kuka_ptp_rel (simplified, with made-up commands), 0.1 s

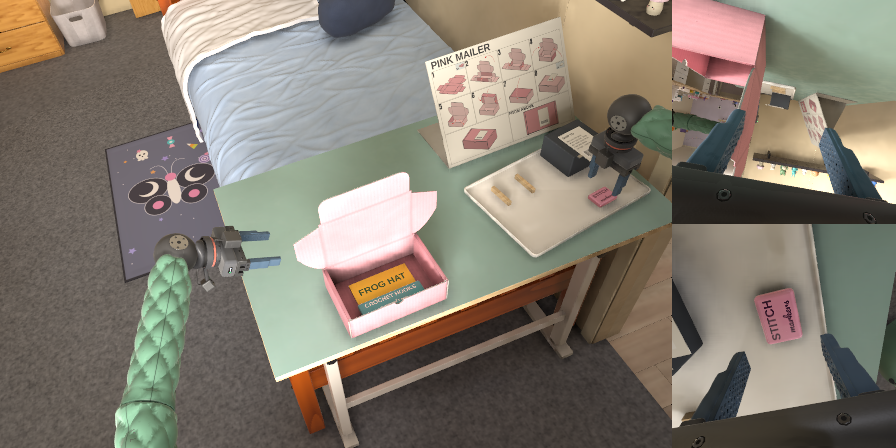R joints 59 57 -59 81 73 -91 100, 847 -557 79, 0 0 -100, -99 -14 0, 67. L joints 64 43 -63 66 133 -72 98, 949 275 155, 2 -90 -43, 100 2 0, 70. Torso joints 753. Base. Camera 123 327 1129, 64 -16 -75, -36 -93 -10

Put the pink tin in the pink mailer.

R: PTP_REL {A1 -0.54, A2 -0.16, A3 -0.02, A4 -0.93, A5 -0.25, A6 0.77, A7 -0.75}
